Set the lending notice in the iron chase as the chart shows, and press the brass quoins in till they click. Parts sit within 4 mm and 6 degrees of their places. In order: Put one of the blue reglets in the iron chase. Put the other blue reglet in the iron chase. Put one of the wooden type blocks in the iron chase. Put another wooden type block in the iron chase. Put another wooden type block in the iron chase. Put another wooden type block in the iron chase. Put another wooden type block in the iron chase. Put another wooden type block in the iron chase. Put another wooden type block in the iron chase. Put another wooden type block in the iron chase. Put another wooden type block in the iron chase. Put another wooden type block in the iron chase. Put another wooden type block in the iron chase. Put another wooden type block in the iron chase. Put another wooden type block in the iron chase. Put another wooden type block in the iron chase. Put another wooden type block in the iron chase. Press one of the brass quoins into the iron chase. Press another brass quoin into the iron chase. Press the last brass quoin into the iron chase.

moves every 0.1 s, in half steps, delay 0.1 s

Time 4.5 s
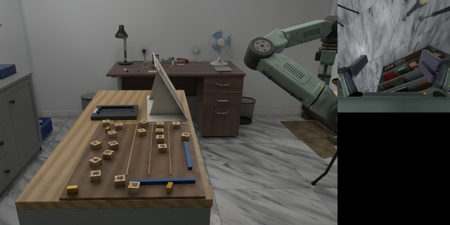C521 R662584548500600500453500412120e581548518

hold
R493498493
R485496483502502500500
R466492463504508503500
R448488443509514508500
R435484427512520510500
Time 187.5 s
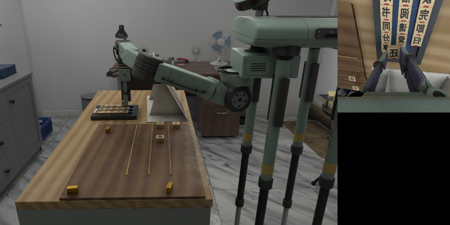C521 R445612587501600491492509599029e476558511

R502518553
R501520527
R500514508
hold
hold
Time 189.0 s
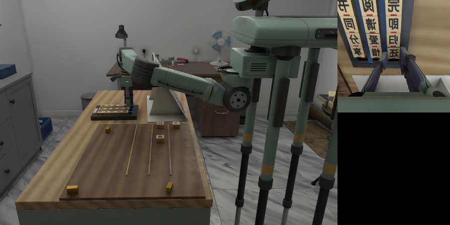C521 R445623597500600499495501600029e474564512

hold
hold
hold
R500502500
hold
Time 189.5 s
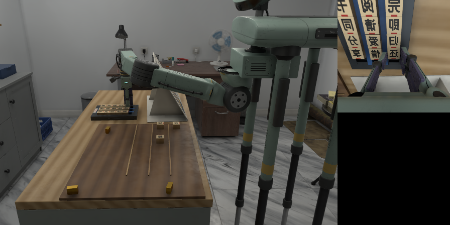C521 R444623596500600500495500600033e474564511

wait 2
R500486500
R499472496
R497460471500502500500
R493458442500504500507
R490470415500504500500e516494426
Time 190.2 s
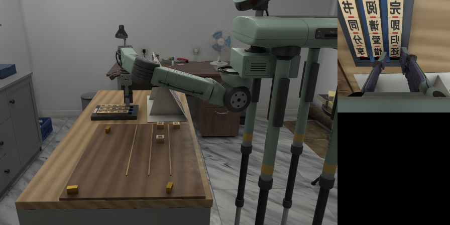C521 R444617593500600500496500600033e476561506

R488486402500506500500
R488498394500506500500
R487500396500506500500
R488500394498506500500
R487500396498506498500
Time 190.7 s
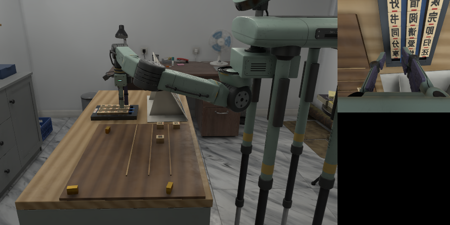C521 R441614567499600501501499600040e482562484

R489500396498506498500
R489500396500506500500
R488502394500506500500
R487504398500506500500
R488508404498504500500
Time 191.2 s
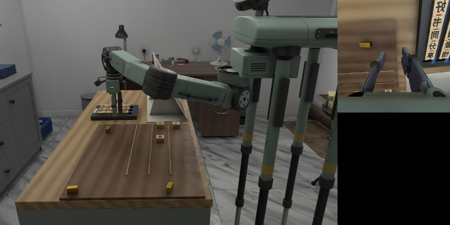C521 R438614540500600501507499600040e493564466

R491510419498504500500
R494514446
R497516471
R498512489
hold
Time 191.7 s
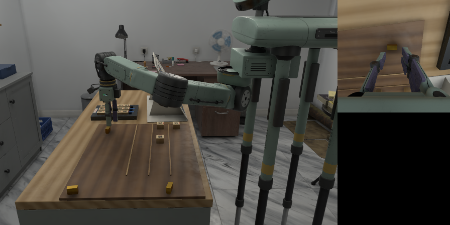C521 R436618525500600500509500600040e498566459

hold
hold
hold
R500510500
R500520500
R498524498
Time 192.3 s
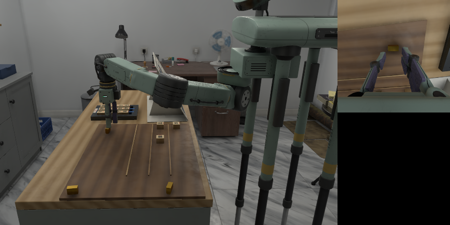C521 R436620524500600500509500600040e498567459

R498520498500500500479
R500514498
R500506500
hold
hold
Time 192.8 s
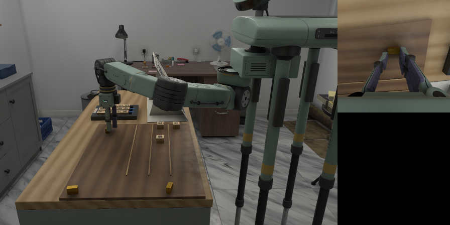C521 R436623524500600500509500600028e498568459

hold
R500484500
R501466504500498500500e499492504
R509452528500496500500
R520448557500494500500
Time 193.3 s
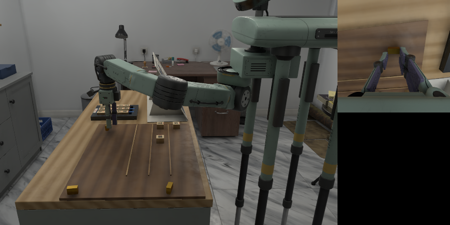C521 R436617526500600500508500600028e497566460

R529462583496494499500
R534482598494492501500
R537496607494492501500
R536498609494492501500
R536500609494492499500
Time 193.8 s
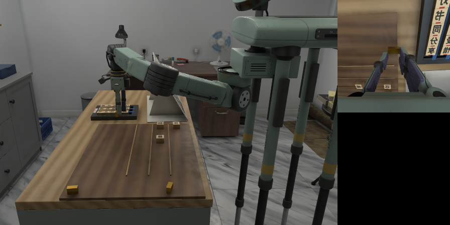C521 R445612551500600495501505600028e489559475

R537502607494492499500
R534506600494492501500
R531512585494494501500
R520518555
R511520529
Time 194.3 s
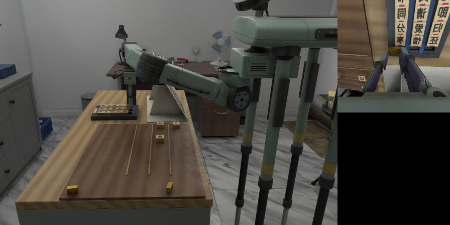C521 R453614574500599489496511599028e481555494

R502514511
hold
hold
hold
R500512498
R500524500
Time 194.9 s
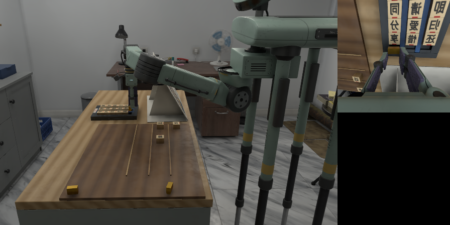C521 R453617575500599490496510599028e480557495

R500524502
R499514504
R500508500508500500500
R501510496516500501500
R499516494516500501500
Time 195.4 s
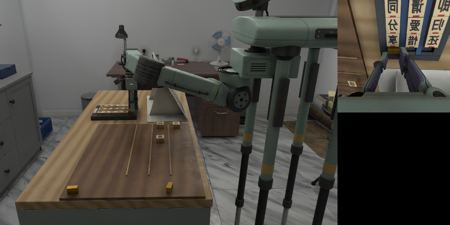C521 R453621575500600495496505600028e480560492

R499518496510500500500
R498520498504500499500
R498522498
R498524500
hold
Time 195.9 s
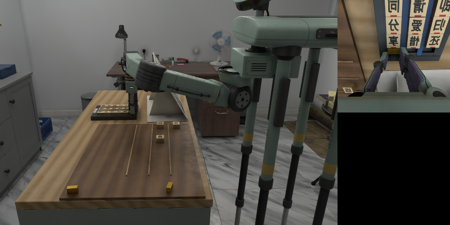C521 R453623574499600500496500600028e481562488

hold
R498514500
R498506500
R498500500
R498498500
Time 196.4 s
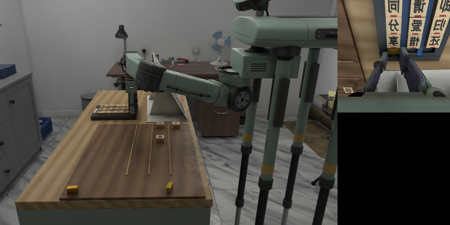C521 R453623574499600500496500600028e481562488

hold
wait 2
R498498500500498500510
R498498500500498500504
hold
hold
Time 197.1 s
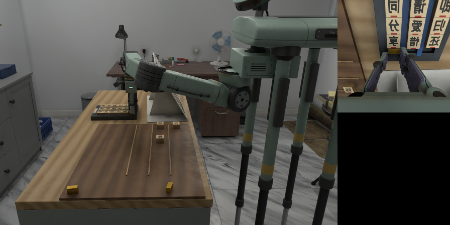C521 R453623574500600500495500600032e481562488

hold
hold
hold
R502484500
R499468494e505492497
R495458462500490500500e515490472
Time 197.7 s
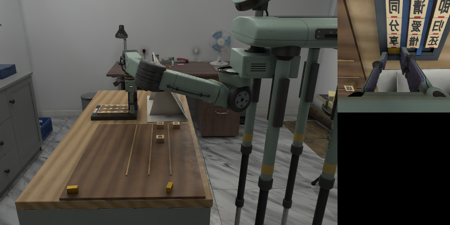C521 R453619574500600500495500600032e481560488

R488464426500480500508e531486445
R484476401500470500500e542486427
R482490391500464498500
R483498387500462498500
R481502384498462500500
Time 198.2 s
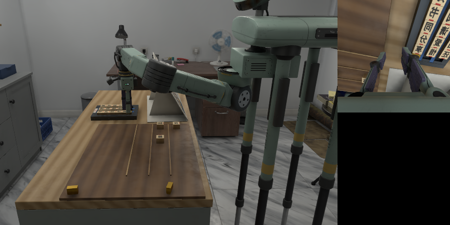C521 R449614550500600501469499595040e492558470

R483500387498464500500
R481500386498464500500
R481500384500462500500
R481500384500462500500
R481500384500462500500
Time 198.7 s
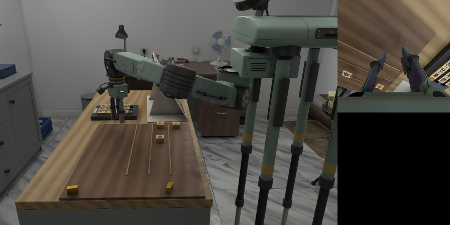C521 R444614520500600501439499580040e507558455

R482500389498464500500e546508464
R482502389498464500500
R482502389498464500500
R481500384498462500500
R481500384500462500500
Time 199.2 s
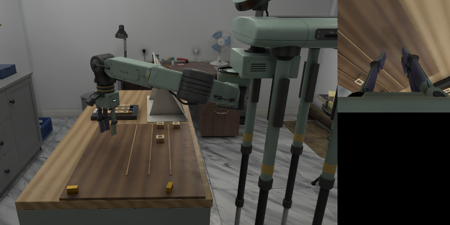C521 R439614491500600500417500555040e518560447

R480500388500462500500
R481500386498462500500
R482500389498464500500
R483500385498464502500
R483500387498464502500
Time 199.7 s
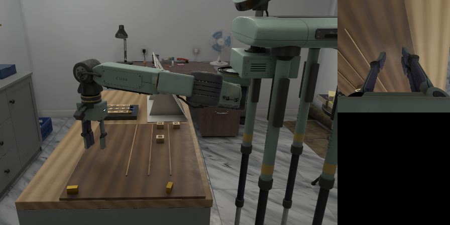C521 R434614461500600500403500525040e522561444

R481500386500462500500
R480502388500462500500
R480504390498464502500
R484506393498468502500
R485510410498476500500
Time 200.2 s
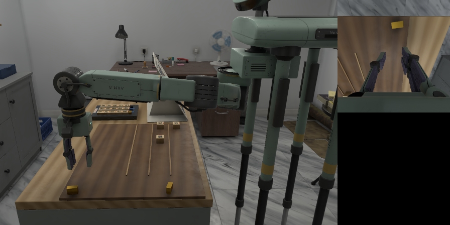C521 R430615432500600501400500493040e518564445

R489516439498484500500
R492518468
R496514489
hold
hold
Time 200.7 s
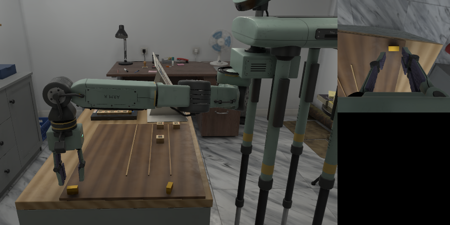C521 R428618423500600500401500486040e515566446

R500498500
hold
hold
hold
R500510500
R500518500
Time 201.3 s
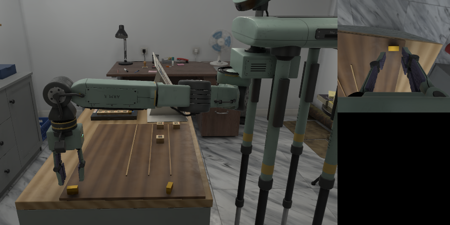C521 R428618423500600500401500486040e515567446

R500524500
R500520500500500500479
R500514500
hold
R500502500
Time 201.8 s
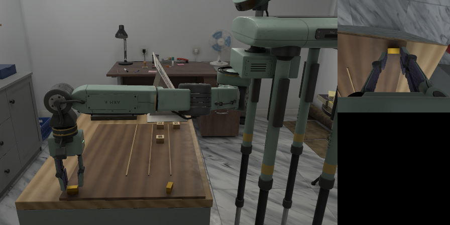C521 R428623423500600500401500486029e515568445

hold
hold
R500484500
R501466504500502500500
R504450531500512502500
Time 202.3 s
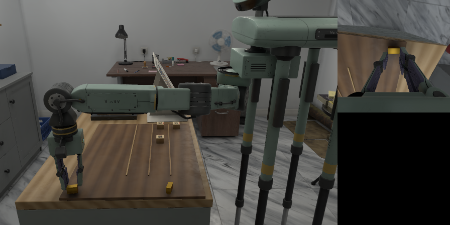C521 R428620423500600500401500486028e515567445

R508448563500522500500
R515460592500530498500
R516480607501532496500
R519496616501534496500
R518500617503534496500e509496498
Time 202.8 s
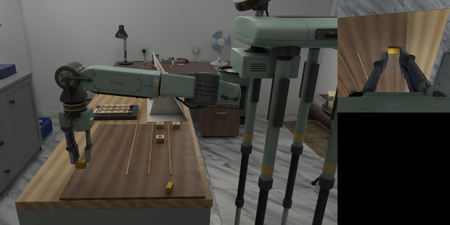C521 R432612446501600499401501511028e521560445

R518500617500536498500e502500498
R517500615500534498500e493496505
R516500617501534496500
R517500615501534496500
R517500615501534496500
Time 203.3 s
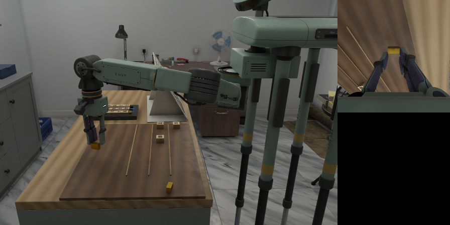C521 R436612476503600498409503541028e519558446

R517500615500534498500
R517498615500534498500
R516500617500536498500
R517500615500534498500
R516500617500534498500
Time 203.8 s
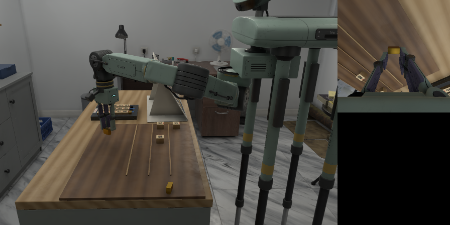C521 R441612506504600496426505567028e510556453

R517498615498534498500
R517498615498536498500
R517500613500534498500e445502553
R517500613500534500500e444506557
R517500615500534500500e445502565
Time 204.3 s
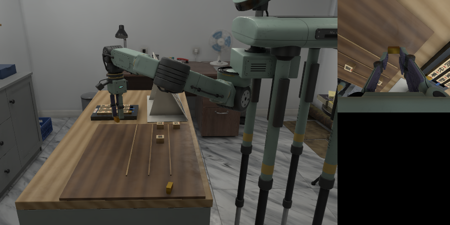C521 R445612536504600494450507586028e496556467

R518500617498534500500
R517500615498534500500
R517500615498534500500
R517500615500534500500
R517500613500534500500
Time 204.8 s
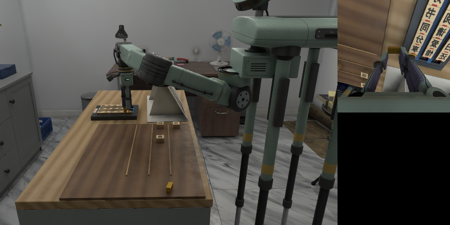C521 R450612566502600491479510597028e483555488

R515506605500530500500
R513512592498522500500
R509518561500512500500
R506520534
R502514511
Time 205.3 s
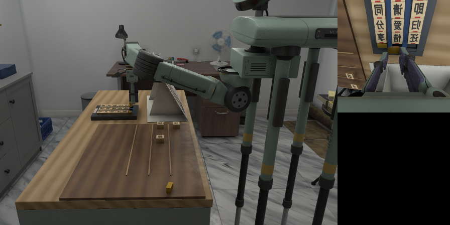C521 R453615586501599489495511599028e477557505

hold
hold
hold
R500510500
R498520500
R496518499
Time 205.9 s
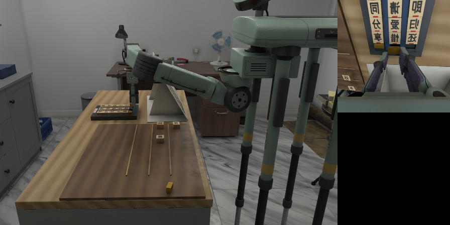C521 R453617586501599490495510599028e477558505

R492508499
hold
hold
R504500501
R506502501
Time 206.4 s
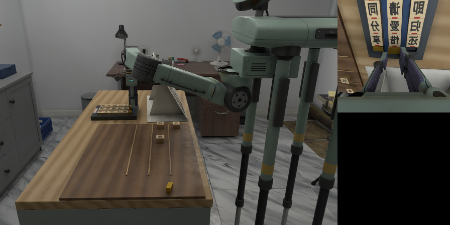C521 R452619586501599490495510599028e477559505

R506504503
R501508504
R500510502508500501500
R501512496516500501500
R499514494516500501500
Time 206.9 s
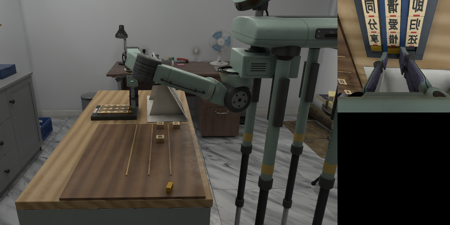C521 R453621586500600493495507600028e477560502

R499518494511500498500
R498522498
R498522500
R498524500
hold
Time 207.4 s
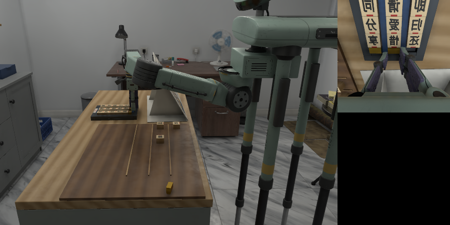C521 R452623586499600500495500600028e477562499

hold
R500514500
R500506500
R500502500
R498498500
hold
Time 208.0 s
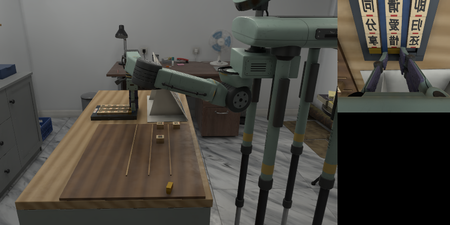C521 R452623586500600500495500600028e477562499

hold
R500498500500500500500
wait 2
R500498500500500500510
R500498500500500500504
hold
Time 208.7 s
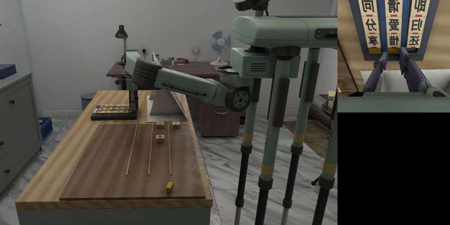C521 R452623586500600500495500600032e477562499

hold
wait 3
R500486500
R501470494e503494494
R507460465500502500500
R515464432500504500508
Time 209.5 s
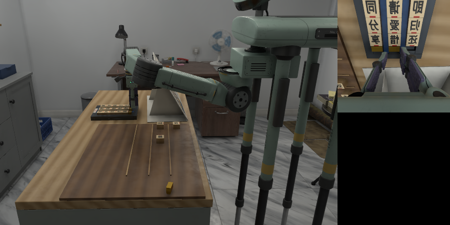C521 R453618583500600500496500600032e478560496

R522476406500504500500
R526488395500504500500
R524498393498506500500
R525500389498506498500
R527500391498506498500
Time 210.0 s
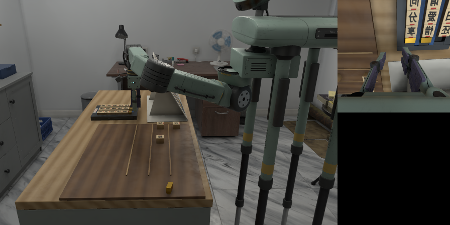C521 R459614557499600500500500600040e490559472

R527502391500506498500e566520411
R527502389498506498500e571524414
R525502391498506498500
R526500393498506500500
R527500391498506500500
